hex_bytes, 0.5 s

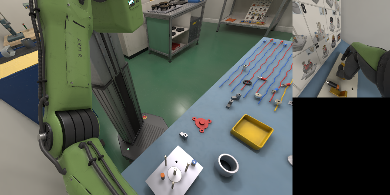R -54 444 -182, -1 99 -13, -69 -10 -72, 8, tips 17 30 107, 18 64 107, 6 43 74, -10 40 66. Base. Camera 1351, -9 72 69, 99 13 0

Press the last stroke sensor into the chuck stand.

81B578851914719839E91800800800800800800800800800800800800800800800
